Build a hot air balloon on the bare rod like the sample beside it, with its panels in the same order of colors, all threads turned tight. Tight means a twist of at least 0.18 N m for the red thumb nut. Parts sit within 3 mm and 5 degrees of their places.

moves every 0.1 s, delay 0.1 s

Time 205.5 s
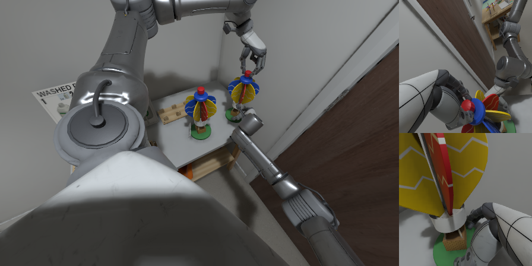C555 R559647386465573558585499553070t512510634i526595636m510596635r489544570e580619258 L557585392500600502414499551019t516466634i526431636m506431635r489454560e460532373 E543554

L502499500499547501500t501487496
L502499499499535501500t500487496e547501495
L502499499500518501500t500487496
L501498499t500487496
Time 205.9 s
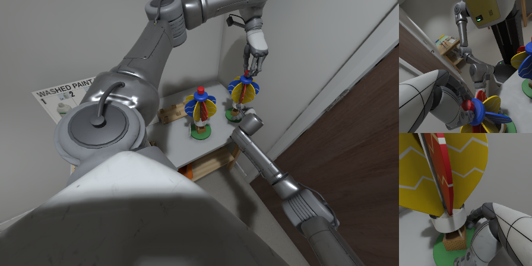C555 R559647386465573558585499553070t512510634i526595636m510596635r489544570e580619258 L557585392501600500471500596019t516466634i526431635m506431635r489454560e480535372 E543554

Lt500487496
Lt500487496
Lt500493498i499504499m500503499
L501499499t500499500i500501500m500500501
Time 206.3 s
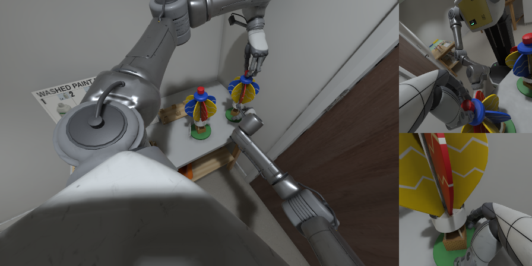C555 R559647386465573558585499553070t512510634i526595636m510597635r489544570e580619258 L557585392500600500476500597019t516466634i526431635m506431635r489454560e482534372 E543554

L501499499500494501500t500501500i500499500m500499500
L501499499500485501500
L501500499500471500500t500501500i500499500m500499500
L500500500500456500500i500499500m500498500e454492502
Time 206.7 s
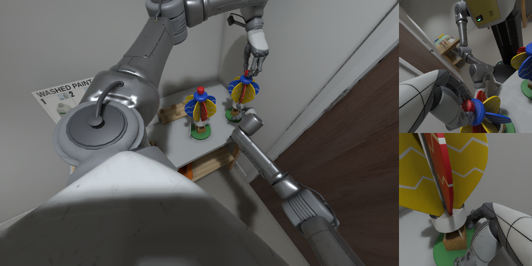C555 R559647386465573558585499553070t512510634i526595636m510597635r489544570e580619258 L557584392499600501467499594023t515468634i526430636m506430636r489454560e479534372 E543554

L499500500500444500500t500503500i500496500m500496500
L499499499500440499500t499504500e443478493
L499500498500443498500t500503500
L500500498500448498500r500502504
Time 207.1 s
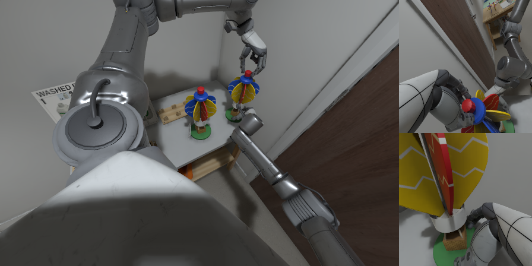C555 R559647385465574558585499553070t512510634i526595636m510597635r489544570e580619258 L557585392498600501413498550028t515471634i526426636m506426635r489454560e459528372 E543554

L501500498500452499500r500501506
L501500498501453499500r500501506
L501500497501454499500r500501506
L501500498501452499500r500501505e501505502
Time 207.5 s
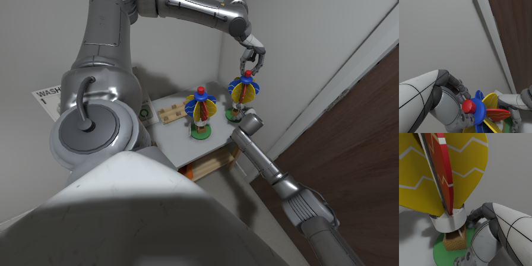C555 R559647386465573558585499553070t512510634i526595636m510597635r489544570e580619258 L557584392499600500403499474030t515472634i526425636m506426635r489455566e448520368 E543554

L501501499501447499500r500501504
L502501500501442500500
L502500500501440500500e543495504
L503499500501439500500
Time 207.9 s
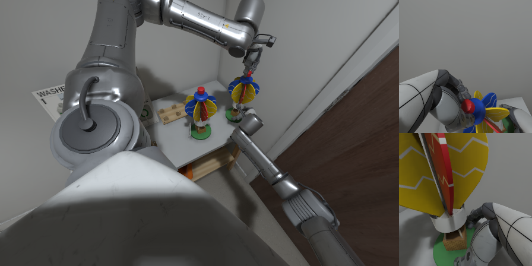C555 R559647386465574558585499553070t512510634i526595636m510597635r489544570e581619258 L557585391500600499439499421030t515472634i526425636m506426635r489456571e452522369 E543554

L502500500501439501500e559491499
L501500500501442502500e560489495
L501499500501447502500
L500499499501458502500
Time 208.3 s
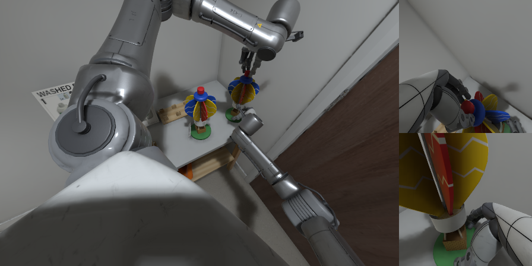C555 R559647386465573558585499553070t512510634i526595636m510596635r489544570e580619258 L557585391501600499518499402030t515472634i526425636m506426635r489457571e473518369 E543554

L500500499500477502500
hold
L500500500500499501500
hold
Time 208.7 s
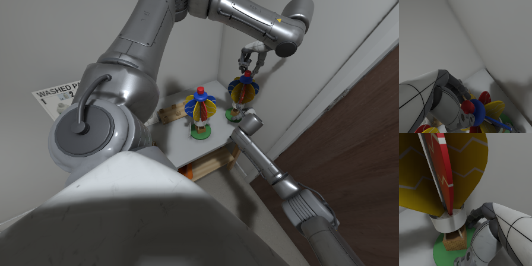C555 R559647386465573558585499553070t512510634i526595636m510597635r489544570e580619258 L557584391500600500553500415030t515472634i526425636m506426635r489457571e483518367 E543554

hold
L500500499
Lt500499500i500502500m501501500
Lt501495500i500506500m501505500
Li500506500
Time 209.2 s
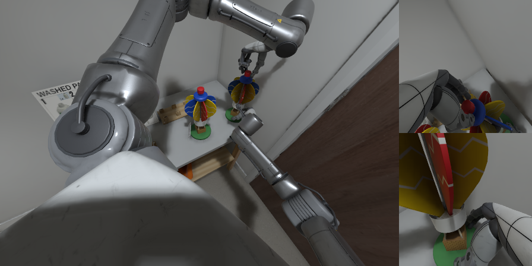C555 R559647386465573558585499553070t512510634i526595636m510597635r489544570e580619258 L557584391500600500553500415030t515472634i526426636m506426635r489457571e483518367 E543554

Lt501495500i500507500m500506500
Lt500501500m500506500
Lt500495499i499504499m499502499
Lt501489497i499505498m499504498r500500497
Lt502484495i498507497m499505496
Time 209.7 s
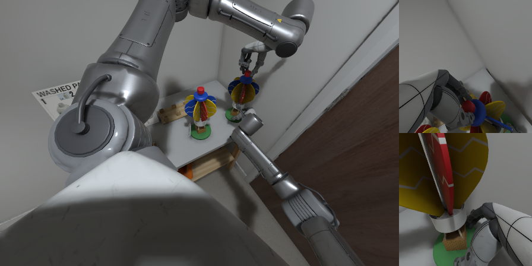C555 R559647386465574558585499553070t512510634i526595636m510596635r489544570e580619258 L557584391500600500553500415022t515470635i526432636m507431636r489457571e483518367 E543554

Lt501485495m500506497r500500497
L501500500t501485496i499509498m500507498r500500497
L501500500500501500500t501486496m500507498r500500497
L501499500500503500500t501486497r500500497
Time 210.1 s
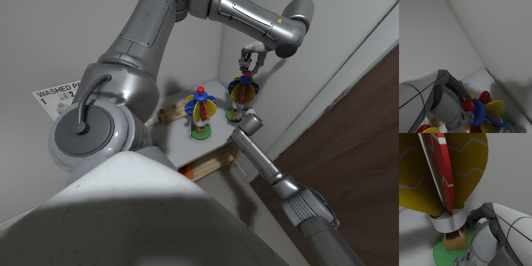C555 R559647386465574558585499553070t512510634i526595636m510597635r489544570e580619258 L557585391500600500553500415020t516467634i526431636m507431635r489456567e483518367 E543554

L501500500500508500500t501486496r500499497
L501500500500523500500t501485496r500499497
L501500500500541500500t501485496r500499497e465499504
L500500500499552500500t501485496
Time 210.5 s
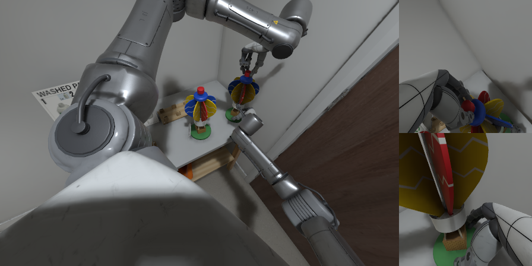C555 R559647386465574558585499553070t512510634i526595636m510597635r489544570e580619258 L557585391500600500546500411019t516467634i526432636m507432635r489456564e480518368 E543554

L500500500499554500500t501485496r500499498
L500500500499554499500t501485496e449508501
L500500500499555499500t501485496i498508497m500506498r500498499
L500500500499555499500t501485496
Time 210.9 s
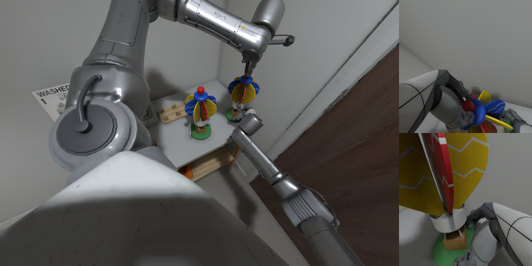C555 R559647386465574558585499553070t512510634i526595636m510597635r489544570e580619258 L557584391499600500468500405019t516468634i526432636m507432635r489455561e461519370 E543554

L500500500499555499500t501485496e469503496
L500500501499552499500t500485496
L500500501499548499500t500485496
L500500502499545499500t500485496
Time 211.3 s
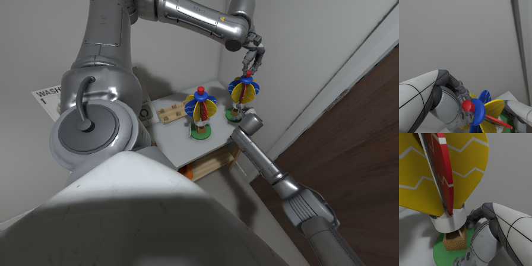C555 R559647386465574558585499553070t512510634i526595636m510597635r489544570e581619258 L557584391498600501411499455019t516468634i526432636m507432635r489453560e448520368 E543554

L501500502499545499500t500485496e510520508
L501500501499546500500t500485496e518531512
L501500501498549500500t500485496m500505498
L501500501498553501500t500486496
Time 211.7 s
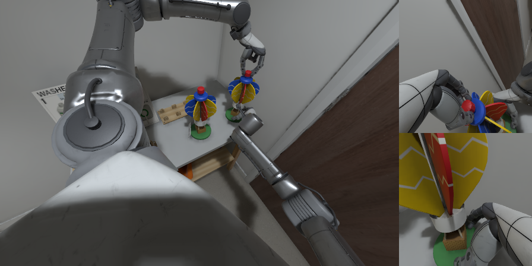C555 R559647386465573558585499553070t512510634i526595636m510597635r489544570e580619259 L557585392499600502401499517019t516467634i526432636m507432635r489453560e450527371 E543554

L502499500498555501500t500486496
L502499500498555501500t500486496i498510497
L502500500499550501500t500486496m500506497e560510499
L501500499499542501500t500487496e554502496
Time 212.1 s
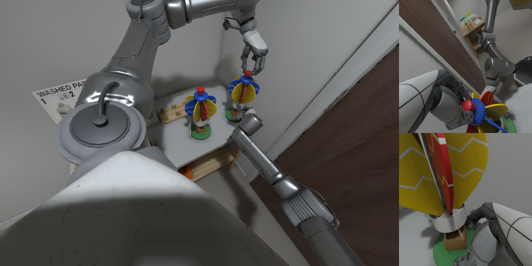C555 R559647386465573558585499553070t512510634i526595636m510597635r489544570e580619258 L557585392500600501440499580019t516467634i526431636m507431636r489453560e469536374 E543554

L501499499499526501500t499487496
Lt499487496
Lt499487496
L500499499500500501500t499487496
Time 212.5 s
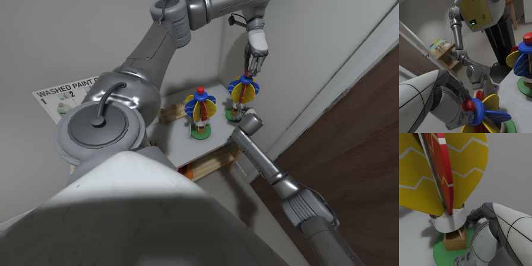C555 R559647386465573558585499553070t512510634i526595636m510597635r489544570e580619258 L557585392501600500476500597019t516467634i526431636m507431635r489453560e481537372 E543554

L501499499t499490497i499508498m499505498
Lt500497499i500503499m500502499
L501500499500497501500t500501500i500499500m500499500
L501500499499490501500
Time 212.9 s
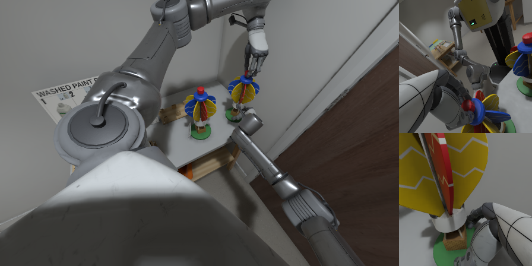C555 R559647386465573558585499553070t512510634i526595636m510597635r489544570e580619258 L557585392500600501476500597020t516467634i526431636m507431635r489453560e482537372 E543554

L500500499499479500500i499499500m500499500
L500500500500463500500t500501500i500499500m500499500e460491502
L499500499500449500500t500503500i500497500m500497500
L499499498500441500500t499504500i500495500m500496500
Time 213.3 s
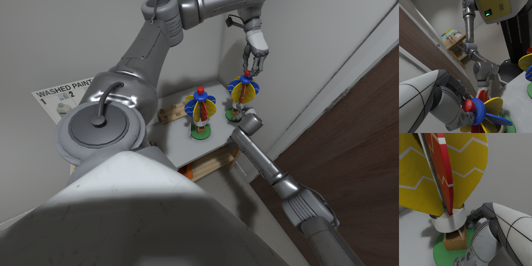C555 R559647386465573558585499553070t512510634i526595636m510597635r489544570e580619258 L557585392499600501449499586024t515469634i526429636m507429635r489453560e473535373 E543554

L499499498500440499500m500497500e446479492
L500499498500445498500i500498500r500502504
L500500498500450498500i500501500r500503507e472474489
L501500498500453499500r500503507
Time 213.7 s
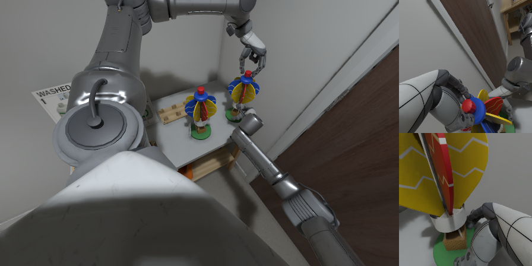C555 R559647386465574558585499553069t512510634i526595636m510597635r489544570e580619258 L557585392498600501403498523031t515473634i526424636m507426635r489454561e452527371 E543554

L501500498500454499500r500501506
L501500498500454499500r500500504e499492497
L501501498501449499500r500500503
L502500498501444500500
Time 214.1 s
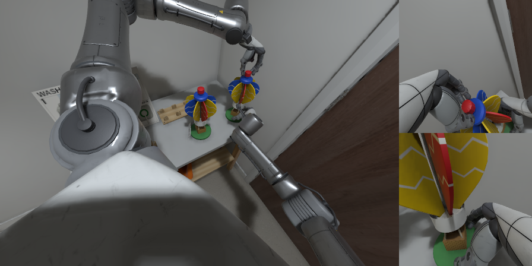C555 R559647386465573558585499553070t512510634i526595636m510597635r489544570e580619258 L557585391499600499409499459031t515473634i526425636m507426635r489456569e447520368 E543554

L502500499501440500500e537495504
L502499500501439500500
L502499500501439501500
L501500500501439501500e560494498
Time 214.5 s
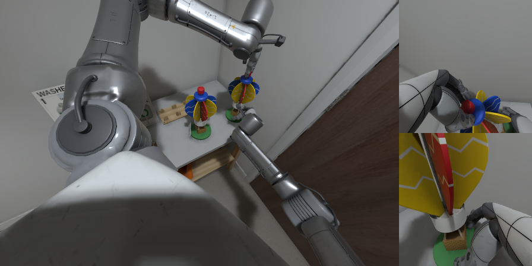C555 R559647386465574558585499553070t512510634i526595636m510597635r489544570e580619258 L557585391500600499456499410031t515473634i526426636m507426635r489456571e459518369 E543554

L501500500501444502500
L501499500501451502500
L501499499501468502500e535498494
L500499499501485502500
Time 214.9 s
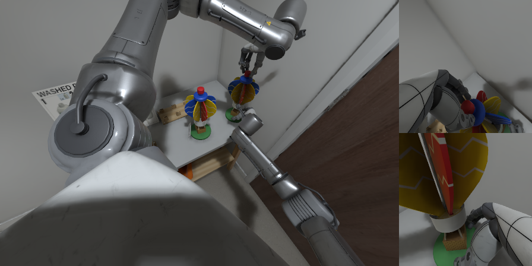C555 R559647386465573558585499553070t512510634i526595636m510597635r489544570e580619258 L557585391501600499542499409031t515473634i526426636m507426635r489456571e480517368 E543554

hold
L500500500
Lt500499500i500503500m500501500
L501500500500500500500t501495500i500506500m500505500
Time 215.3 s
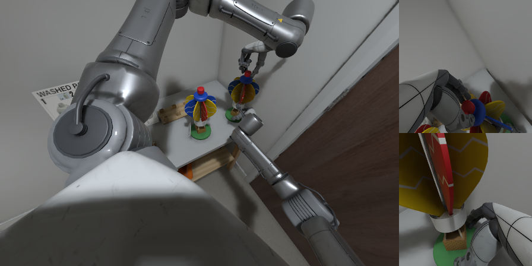C555 R559647386465573558585499553070t512510634i526595636m510597635r489544570e580619258 L557585391500600500553500415031t515473634i526426636m507426635r489456571e484516367 E543554

Li500507499
Lt501495500i500507499m500505500
Lt501496500i500506500m499500500
Lt500497499i499502500m499502499
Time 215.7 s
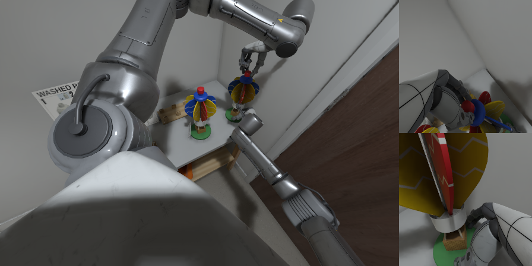C555 R559647386465574558585499553070t512510634i526595636m510597635r489544570e580619258 L557585391500600500553500415022t515469634i526432635m507429636r489456571e484516367 E543554

Lt501491498i499504499m500505498r500500498
Lt501488496i499505497m500507497r500500497
Lt501491497i499505498m500505498r500500497
Lt501490497i499506498m500506498r500500497
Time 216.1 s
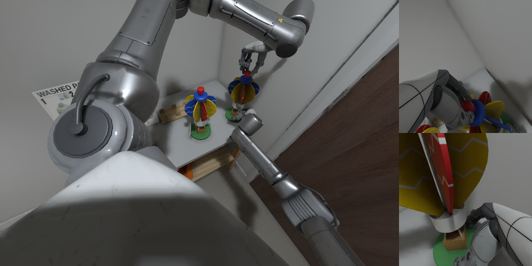C555 R559647386465574558585499553070t512510634i526595636m510597635r489544570e580619258 L557585391500600500553500415019t516467634i526433635m507430635r489456569e484516367 E543554

L500500500500501500500t501490498r500500497
L500500500500504500500t501489498r500500497
L500500499500508500500t501489497r500499497
L500500499500523500500t501488497r500499497
L500500500499540500500t501488496i499506498m499507498r500499497
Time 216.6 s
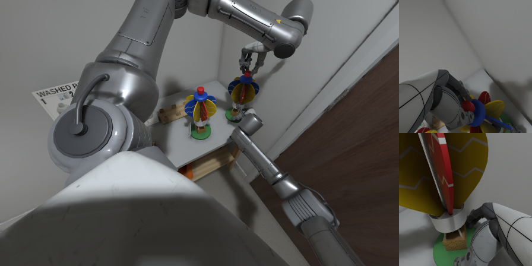C555 R559647386465573558585499553070t512510634i526595636m510597635r489544570e580619258 L557585391500600500549501413019t516467634i526433635m507431635r489456565e483516367 E543554

L499500500499551500500t501487496i499507498r500499497e453503505
L499500500499555499500t501486496
L499500500500556499500t501485496r500499499
L499500500500555499500t501485496r500499499e452508499
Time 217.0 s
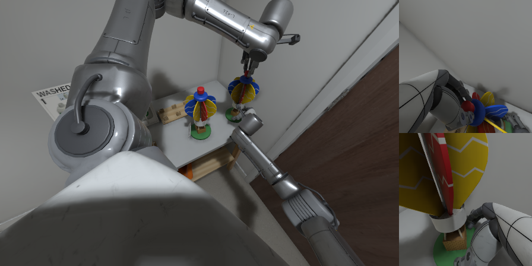C555 R559647386465573558585499553070t512510634i526595636m510597635r489544570e580619258 L557585391499600500487500401019t516468634i526434635m506431635r489455561e466517369 E543554

L499500500499555499500t501486496
L500500501499555499500t500486496
L500500502499552499500t500486496
R503512498 L500500502499547499500t500486496
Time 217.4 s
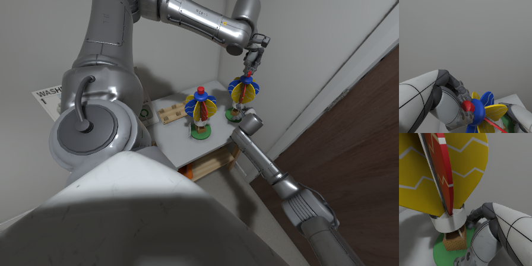C555 R559647386465573558585499553070t512510634i526595636m510597635r489544570e580619258 L557585391499600500427499432019t516467634i526433635m506431635r489454560e450519368 E543554

L500500502499544499500t500486496
L501500502500544500500t500486496e509517507
L501500502499546500500t500486496e518530512
L501500503499549500500t500486496
